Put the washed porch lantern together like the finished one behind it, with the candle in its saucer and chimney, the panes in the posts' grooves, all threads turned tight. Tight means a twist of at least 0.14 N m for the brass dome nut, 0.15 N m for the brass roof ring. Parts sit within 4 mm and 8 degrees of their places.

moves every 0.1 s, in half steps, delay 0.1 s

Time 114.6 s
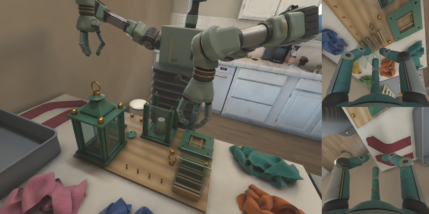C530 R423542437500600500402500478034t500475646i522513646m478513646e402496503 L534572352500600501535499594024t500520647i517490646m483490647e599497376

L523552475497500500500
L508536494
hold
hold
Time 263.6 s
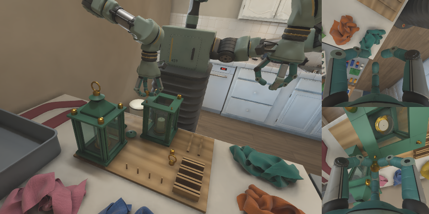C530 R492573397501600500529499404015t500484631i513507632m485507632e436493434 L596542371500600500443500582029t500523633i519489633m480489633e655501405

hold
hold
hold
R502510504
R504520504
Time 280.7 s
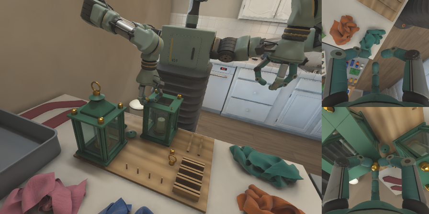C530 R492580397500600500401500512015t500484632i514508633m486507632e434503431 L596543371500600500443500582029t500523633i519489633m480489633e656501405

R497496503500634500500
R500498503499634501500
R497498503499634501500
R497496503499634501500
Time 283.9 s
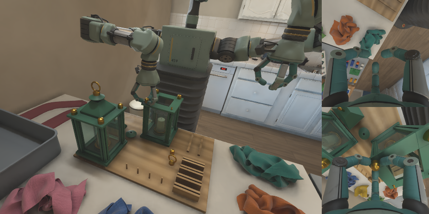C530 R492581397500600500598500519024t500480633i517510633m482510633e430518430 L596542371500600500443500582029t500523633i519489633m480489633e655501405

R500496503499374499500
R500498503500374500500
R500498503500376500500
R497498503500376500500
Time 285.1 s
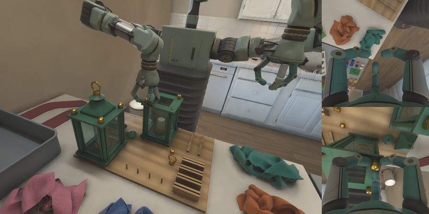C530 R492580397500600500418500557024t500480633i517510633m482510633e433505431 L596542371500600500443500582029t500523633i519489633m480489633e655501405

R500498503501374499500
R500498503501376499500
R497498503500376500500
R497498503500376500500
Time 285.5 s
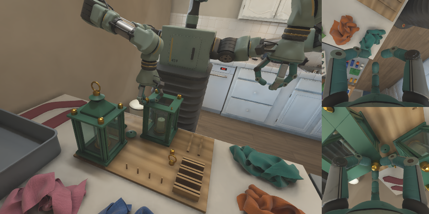C530 R492581397500600500404500473024t500480633i517510633m482510633e434501431 L596542371500600500443500582029t500523633i519489633m480489633e655501405

R499498504500376500500
R500498503501374499500
R500496503501374499500
R499496501501374499500
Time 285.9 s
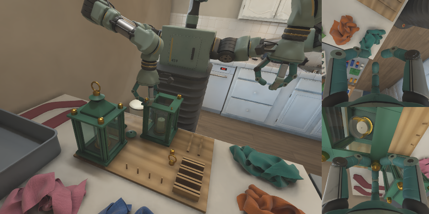C530 R492581397500600500443500418024t500480633i517510633m482510633e435499432 L596542371500600500443500582029t500523633i519489633m480489633e655501405

R497498503499376499500t500504500i496497500m504498500
R497498503500376500500t500505500i495497500
R499498504500382500500t500505500m505498500
R500498503500418500500t500504500i499500499m505498500
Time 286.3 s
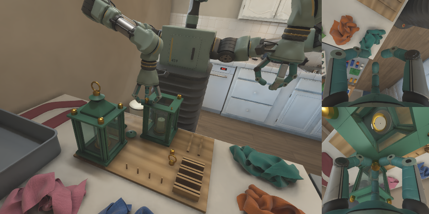C530 R492580397500600500526500403017t500484633i514509634m485508633e436497432 L596542371500600500443500582029t500523633i519489633m480489633e655501405

R500498503500468500500t500501499i497497497m503498498
R500498503500536500500t500502497i494495495m506497495
R500498503500588500500t500503496i493494495m507497494
R499498504500620500500t500503497i494496496m506497496
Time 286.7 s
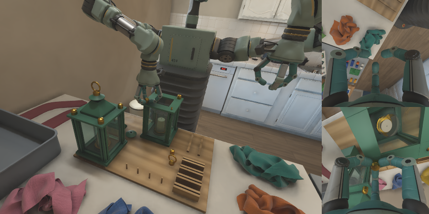C530 R492581397500600500519500402016t500484632i514508632m486508632e436497432 L596543371500600500443500582029t500523633i519489633m480489633e655501405

R499496504500632500500t500504498
R499496504499634501500i493496496m506496496
R499496504499634501500t500505497i492496495m507495495e496508499
R500496503499634501500
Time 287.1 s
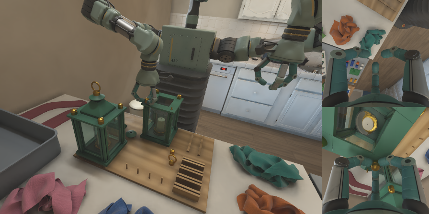C530 R492581397500600501440500420015t500484632i514508632m487508632e435499432 L596542371500600500443500582029t500523633i519489633m480489633e656501405

R500496503499634499500
R500496503499634499500
R500496503499634501500
R500496503499634501500
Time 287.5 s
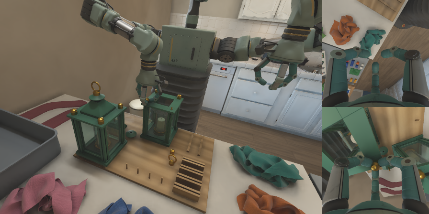C530 R492581397500600500400500491015t500484632i514508632m487508632e434502431 L596542371500600500443500582029t500523633i519489633m480489633e656501405

R500496503499634501500
R499496501499634499500
R499496501500634500500
R499498501500634500500
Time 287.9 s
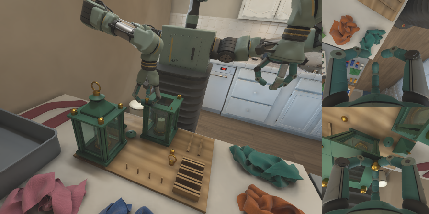C530 R492581397500600500426500568015t500484632i514508632m487508632e433505431 L596542371500600500443500582029t500523633i519489633m480489633e656501405

R497496503500634500500
R497496503500634500500
R497496503499634501500
R497498503499634501500
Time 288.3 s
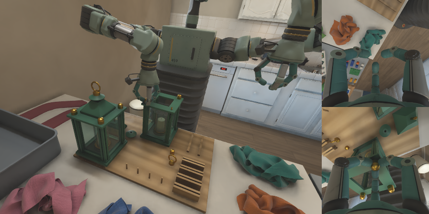C530 R492581397500600500490500600015t500484632i514508632m486507632e432508431 L596543371500600500443500582029t500523633i519489633m480489633e656501405

R497496503500634500500e497520497
R497498503500634500500
R497496503500634500500
R499498504500634500500
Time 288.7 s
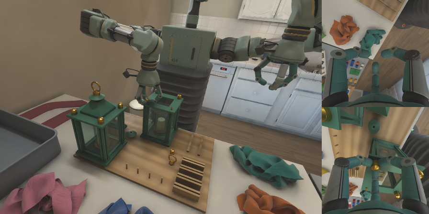C530 R492581397500600500568500574015t500484632i514508632m486508632e431512431 L596542371500600500443500582029t500523633i519489633m480489633e655501405

R499496504500634500500
R499496504500634500500
R499498504500634500500
R499498504500634500500
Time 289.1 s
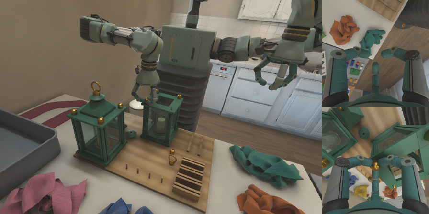C530 R492581397500600500600500499015t500484632i514508632m486508632e430517430 L596543371500600500443500582029t500523633i519489633m480489633e655501405

R499496504500626500500
R499496504500588500500
hold
hold
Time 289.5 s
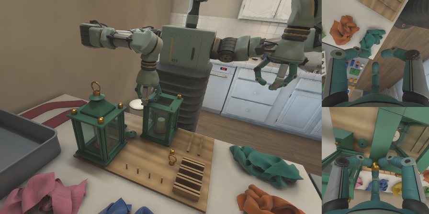C530 R492581397500600500576500435015t500484632i514508632m486508632e430523430 L596543371500600500443500582029t500523633i519489633m480489633e656501405

Rt500504498i494496496m505496496
Rt500503498i495497497m504496497
Ri496497498m504497498
R499496504500504500500t500501499i499499499m502499499
R499498504500506500500t500499500i501500500m500501500
R499498504500502500500t500498500i502501500m499501500
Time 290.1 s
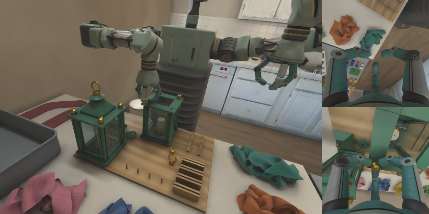C530 R492581397500600500575500434017t500484632i514508633m486508633e430523430 L596542371500600500443500582029t500523633i519489633m480489633e656501405

R499498504499490501500t500497500i503502500m497501500
R499498504500452500500t500497500
R500498503500412500500t500498500
R499498501499386499500
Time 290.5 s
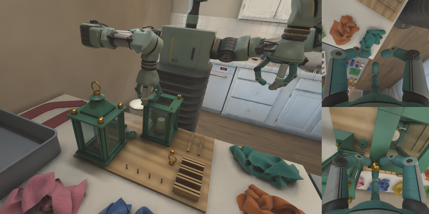C530 R492581397500600500580501441022t500481632i517509633m483509633e430523430 L596542371500600500443500582029t500523633i519489633m480489633e656501405

R499498501499378499500
R497496503500376500500m500501499
R499496504500376500500m500501500
R500498503500376500500
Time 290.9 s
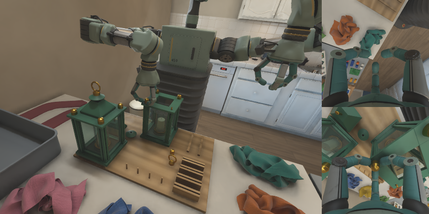C530 R492581397500600500598500520024t500480632i517510633m483510632e430516430 L596542371500600500443500582029t500523633i519489633m480489633e656501405

R500498503500376500500
R499498501500374500500
R497496503500374500500
R497498503500376500500
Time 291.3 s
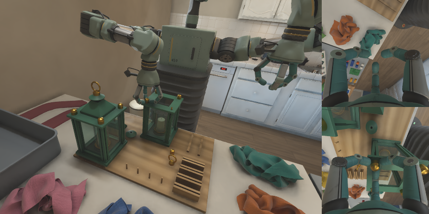C530 R492581397500600500564500577024t500480632i517510633m483510633e431513430 L596542371500600500443500582029t500523633i519489633m480489633e656501405

R499498504500376500500
R500498503500376500500
R500496503501376499500
R499498501501376499500
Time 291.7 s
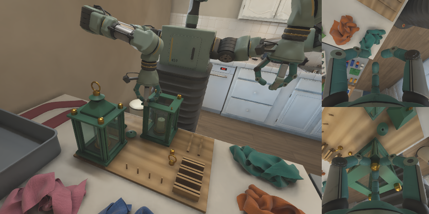C530 R492581397500600500481500598024t500480632i517510633m483510633e432507431 L596542371500600500443500582029t500523633i519489633m480489633e656501405

R497498503501374499500
R497498503499374499500
R499496504499376499500
R499498504500376500500
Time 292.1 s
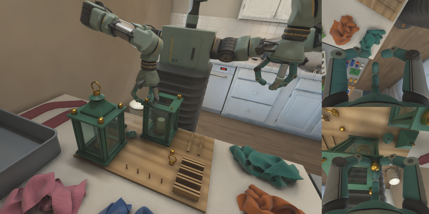C530 R492581397500600500417500556024t500480632i517510633m483510633e433504431 L596542371500600500443500582029t500523633i519489633m480489633e656501405

R500498503500376500500
R500498503500374500500
R499498501500374500500
R497496503500376500500
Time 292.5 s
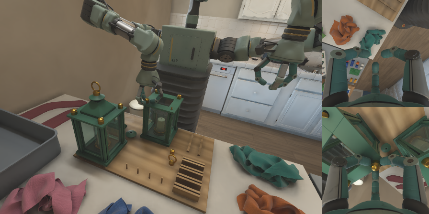C530 R492581397500600500400500492024t500480632i517510633m483510633e434502431 L596542371500600500443500582029t500523633i519489633m480489633e656501405

R497498503501376499500
R499498504501376499500
R500498503500376500500
R500498503500376500500
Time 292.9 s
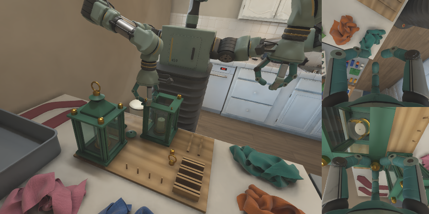C530 R492581397500600500435500424024t500480632i517510633m483510633e435499432 L596542371500600500443500582029t500523633i519489633m480489633e656501405

R499498501500374500500t500504501i496498500m504498500
R499498501501374499500t500505501i495497500m504497500
R500496503500382500500t500505500m504497500
R499498504500420500500t500502500m501500500
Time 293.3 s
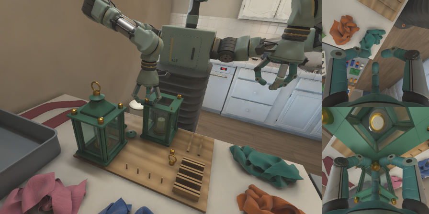C530 R492581397500600500508500400019t500483633i515509633m485509633e436497432 L596542371500600500443500582029t500523633i519489633m480489633e656501405

R499498504500468500500t500501498i497497497m504499497
R499498504500534500500t500504497i494495495m507497495
R497498503500588500500t500505496i492494494m509495494
R499496504500620500500
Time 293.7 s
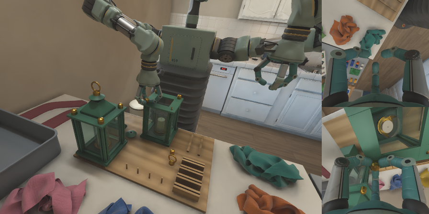C530 R492581397500600500528500404016t500484632i514508633m486509632e436497432 L596543371500600500443500582029t500523633i519489633m480489633e656501405

R499496504500630500500m507495495
R499496504499632501500e500508497
R499496504497634500500
R499496504497634500500
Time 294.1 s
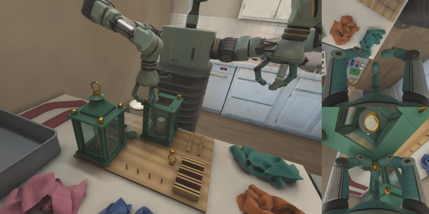C530 R492581397500600501459501409015t500484632i514507633m487508632e435499432 L596542371500600500443500582029t500523633i519489633m480489633e656501405

R499496504499634499500
R500496503500632500500
R500496503500632500500
R500496503500632500500
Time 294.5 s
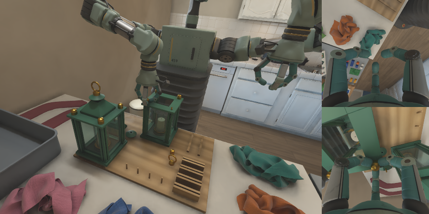C530 R492581397500600500402500479015t500484632i514507633m487508632e434502431 L596542371500600500443500582029t500523633i519489633m480489633e656501405

R500496503500634500500
R500496503499634501500
R500496503499634501500
R500496503499632501500
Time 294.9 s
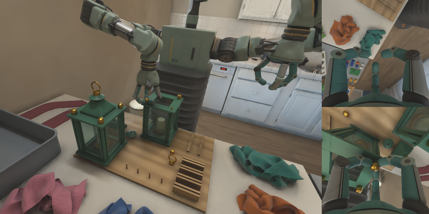C530 R492581397500600500413500549015t500484632i514507633m487508632e433504431 L596542371500600500443500582029t500523633i519489633m480489633e656501405

R499496501500632500500i492496494m506494495
R499496501500632500500
R497496503500634500500e496516499
R499496501499634501500
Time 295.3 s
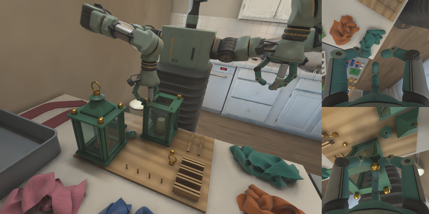C530 R492581397500600500477500597015t500484632i514507632m487508632e432508431 L596542371500600500443500582029t500523633i519489633m480489633e656501405

R497496503499634501500
R497496503500634500500
R497494503499634499500
R499496504500632500500i491498495
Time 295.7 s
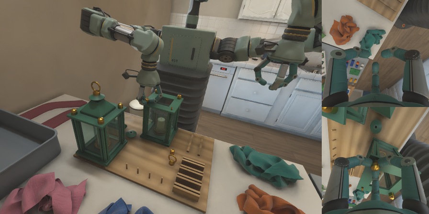C530 R492581397500600500557500582015t500484632i514506632m487508632e431511431 L596543371500600500443500582029t500523633i519489633m480489633e655501405

R500496503500624500500i490500495m506492495
R500496503500586500500
R499496501500544500500i490502495m505490495
hold
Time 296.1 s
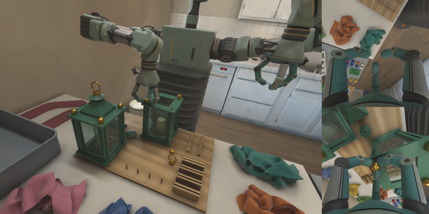C530 R492581397500600500598500519016t500484632i514504632m488511632e430516430 L596542371500600500443500582029t500523633i519489633m480489633e655501405

hold
hold
Rt500509494i487495491m509487490
R497496503500504500500t500514491i481491485m516484484
R497496503500530500500t500514490i481491484m516484483
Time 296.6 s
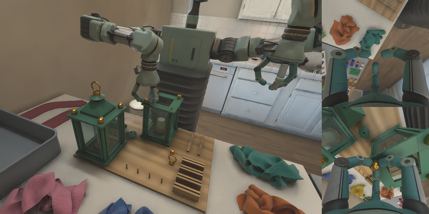C530 R492581397500600500599500516015t500484632i513508632m487509632e430516430 L596542371500600500443500582029t500523633i519489633m480489633e655501405

R497496503500560500500
R497496503500582500500m516483483
R497496503500584500500
R499496504500560500500
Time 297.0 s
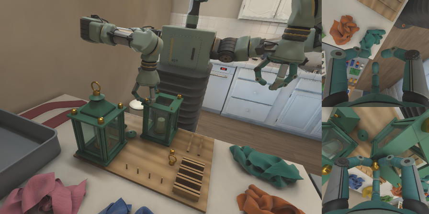C530 R492581397500600500599500487015t500484632i513507632m488510632e430518430 L596543371500600500443500582029t500523633i519489633m480489633e655501405

hold
hold
hold
Rt500515490i479493484m514482484
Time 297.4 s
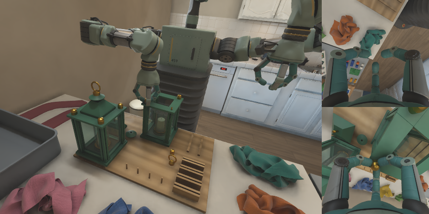C530 R492581397500600500592500462015t500484632i514506632m488510632e430520430 L596543371500600500443500582029t500523633i519489633m480489633e655501405

R499496504500506500500
R499496504500532500500
R499496504500558500500
R499498504500552500500
hold
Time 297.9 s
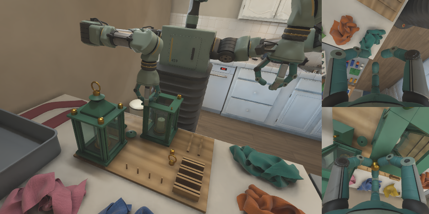C530 R492581397500600501585500448015t500484632i514506632m487507632e430521430 L596542371500600500443500582029t500523633i519489633m480489633e655501405

hold
Ri477495483m516483483
hold
Rt500511492i483494488m514489488
Rt500504498i493499497m505495497
Rt500499500i501500500m499500500
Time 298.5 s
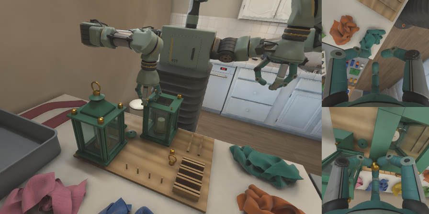C530 R492581397500600500579500438015t500484632i515505632m487508632e430522430 L596542371500600500443500582029t500523633i519489633m480489633e655501405

Rt500498500i502501500m498501500
Rt500496500i503502500m497501500
Rt500496500i504503500m496501500
Rt500496500i504504500m495502500
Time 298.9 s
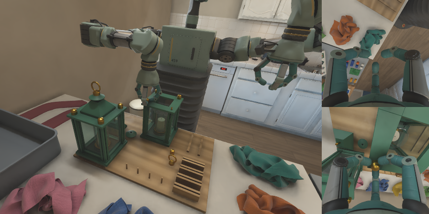C530 R492581397500600501578500438021t500481633i517506632m485509633e430522430 L596542371500600500443500582029t500523633i519489633m480489633e655501405

Rt500497500i502504500
hold
Ri500502500
hold
Ri500501500
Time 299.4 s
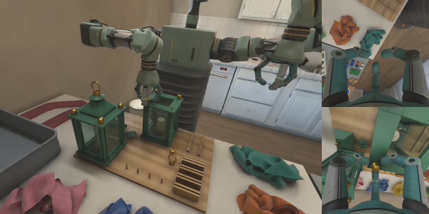C530 R492581397500600501578500438029t500477633i520511633m480511633e430522430 L596542371500600500443500582029t500523633i519489633m480489633e655501405

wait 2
R499474504
R500448503
R507424495
R517420491500494500500
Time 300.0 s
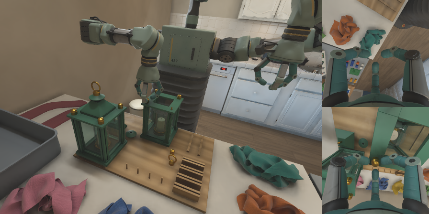C530 R492576397500600500578500438029t500477633i519511633m480511633e430520430 L596542371500600500443500582029t500523633i519489633m480489633e655501405

R521442486501466501500
R523472483503432500500
R528498482503406500500
R532508477504398498500
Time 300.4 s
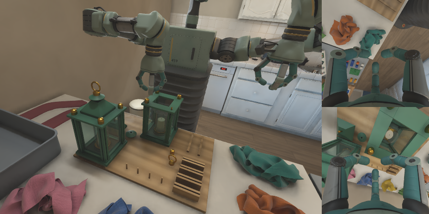C530 R497567393500600502595501468029t500477633i519511633m480511633e436510427 L596543371500600500443500582029t500523633i519489633m480489633e655501405

R537512474504396498500
R540516471506396500500
R543518471506396497500
R543518471506396497500
